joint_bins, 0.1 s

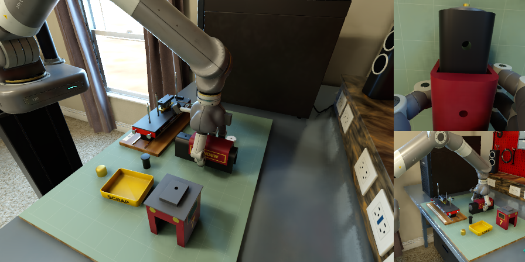R joints -7 51 10 76 -27 64 -97, 703 157 49, -1 0 -100, -16 99 0, 43, tips 0 -34 175, 30 33 178, 0 33 178, -30 33 178. Torso joints 772. Base. Camera 938 -273 456, -44 71 -55, 84 54 2

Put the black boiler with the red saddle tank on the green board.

128 129 128 128 128 127 129 47 128 128 128 128 128 128 128 128 128 128 128 128 128 128 128 128
